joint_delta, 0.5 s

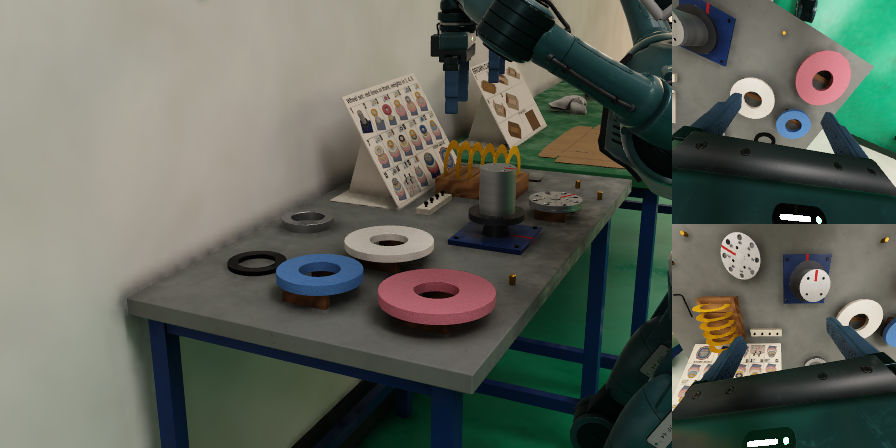R joints -17 131 35 107 -49 89 -145, 382 -292 344, 0 0 -100, 0 100 0, 110. L joints 124 25 -94 93 -59 98 -110, 411 72 349, 0 0 -100, 0 100 0, 110. Torso joints 419. Base. Camera 185 1568 620, 28 -91 -31, -96 -28 -3

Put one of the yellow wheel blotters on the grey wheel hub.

B507506498
